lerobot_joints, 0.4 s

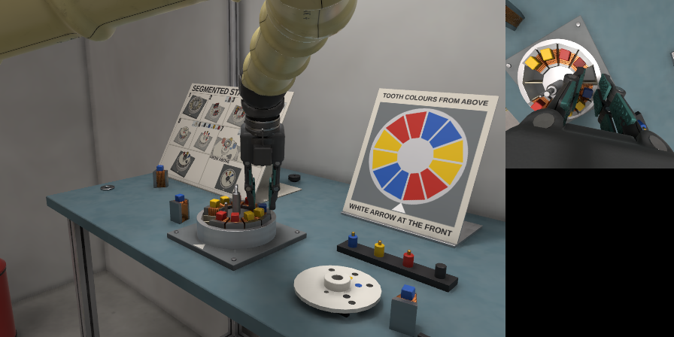R joints 118 56 51 116 -85 -56 9, 695 -254 86, 17 18 -97, 71 -70 0, 27. Torso joints 656. Base. Camera 92 -854 368, 67 70 -26, 72 -69 0
{"j1.pos": 118.0, "j2.pos": 56.0, "j3.pos": 51.0, "j4.pos": 116.4, "j5.pos": -85.0, "j6.pos": -55.9, "j7.pos": 9.5, "grip.pos": 24, "t1.pos": 655.8, "forward.pos": 0.0, "left.pos": 0.0, "turn_left.pos": 0.0}

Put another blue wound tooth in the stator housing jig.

{"j1.pos": 120.6, "j2.pos": 58.5, "j3.pos": 51.6, "j4.pos": 116.6, "j5.pos": -82.4, "j6.pos": -58.6, "j7.pos": 5.7, "grip.pos": 23, "t1.pos": 656.1, "forward.pos": 0.0, "left.pos": 0.0, "turn_left.pos": 0.0}
